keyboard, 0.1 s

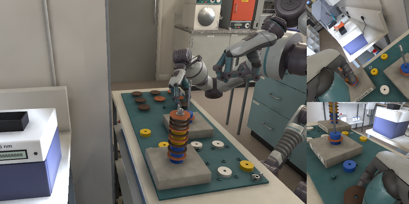R 163 477 1139, 31 91 -29, -68 0 -73, 32, tips 21 21 153, 22 92 154, 9 55 80. L 267 244 755, 0 100 0, 99 0 13, 28, tips 25 -25 133, 25 -92 135, 8 -55 93. Camera 506, 1 39 92, 100 -3 0

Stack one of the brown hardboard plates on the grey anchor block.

R> r6 x15
